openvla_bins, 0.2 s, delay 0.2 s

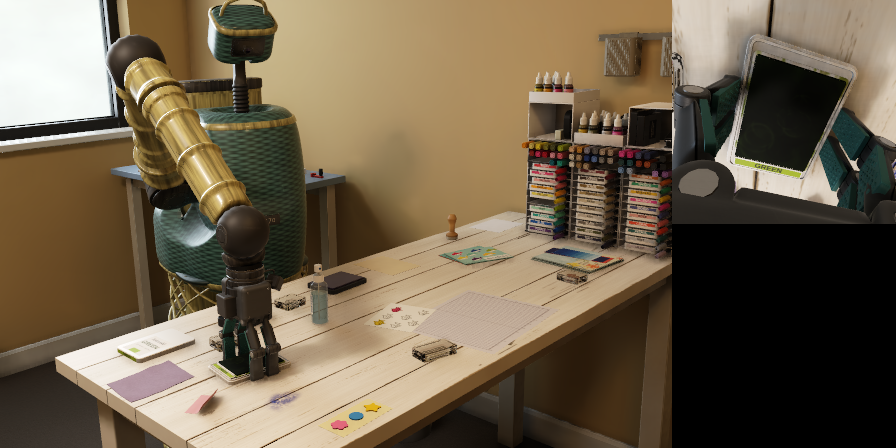R -147 237 1271, 2 97 23, 59 18 -79, 83. Base. Camera 542, -3 -97 -24

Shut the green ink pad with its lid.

128 128 128 128 128 128 213 128 128 128
